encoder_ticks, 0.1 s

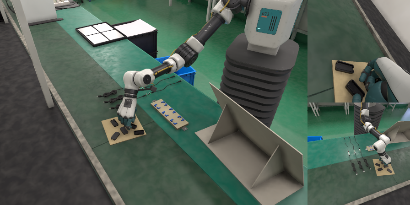R joints 35 26 60 43 -60 -34, 593 -418 11, 4 1 -100, 96 29 4, 16, tips 17 24 106, 18 66 106, 6 43 73, -10 40 65, -21 39 58. Torso joints 328. Base. Camera 1271 106 810, -68 -40 -61, -50 86 -1
2441,2344,2732,2533,1362,1658,16,17,24,106,18,66,106,6,43,73,-10,40,65,-21,39,58,328,0,0,2048

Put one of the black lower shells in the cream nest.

2447,2338,2704,2535,1379,1641,19,16,23,107,16,71,107,6,43,74,-10,41,66,-21,39,59,328,0,0,2048
